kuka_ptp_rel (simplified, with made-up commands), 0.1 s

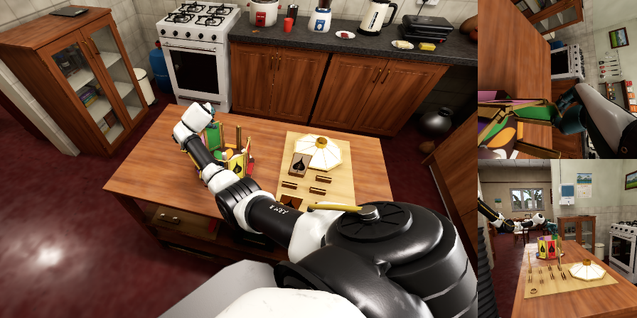R joints 40 1 54 -35 -55 1, 658 -344 963, 2 -57 -82, 100 -4 5, 0, tips 15 37 124, 23 52 125, 6 52 125, -10 43 56, -22 42 51. Torso joints 444. Base. Head -35 50. Camera 56 -47 1542, 52 -37 -77, -58 -82 0

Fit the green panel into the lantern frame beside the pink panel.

PTP_REL {A1 0.02, A2 0.04, A3 -1.19, A4 -0.51, A5 0.96, A6 0.87}
